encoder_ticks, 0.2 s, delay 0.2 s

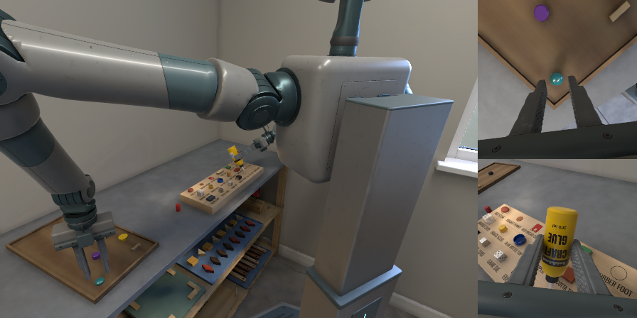R joints 50 37 -72 96 -85 32 -25, 623 3 123, 21 84 -49, 89 -38 -27, 42. L joints 29 108 -89 117 74 -31 21, 194 637 54, 0 0 -100, 5 -100 0, 34. Torso joints 863. Base. Camera -415 515 614, 82 -41 -40, -44 -90 2
2620,2474,1225,3142,1079,2409,1766,42,2376,3276,1038,3381,2894,1696,2291,34,863,0,0,2048

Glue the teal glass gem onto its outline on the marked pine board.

2617,2481,1216,3143,1097,2400,1750,38,2371,3245,1021,3355,2870,1713,2304,34,862,0,0,2048
